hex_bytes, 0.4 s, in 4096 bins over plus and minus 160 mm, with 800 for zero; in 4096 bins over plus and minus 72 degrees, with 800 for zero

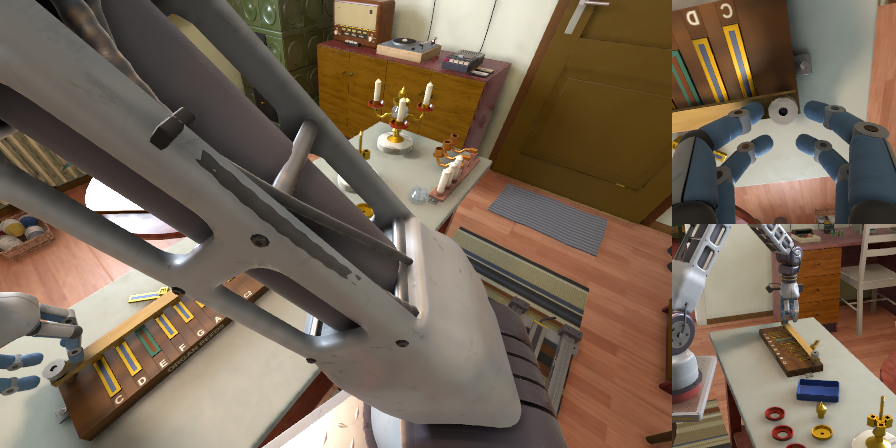R -437 448 157, 1 100 -1, -75 0 -66, 37, tips 18 -26 146, 18 27 146, -18 20 145, -18 -19 145. Base. Camera 514, 0 71 71, 100 0 0

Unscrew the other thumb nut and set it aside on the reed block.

8277B97DA837708A75B708008137FA8007F48018008108098007F17FE800800800
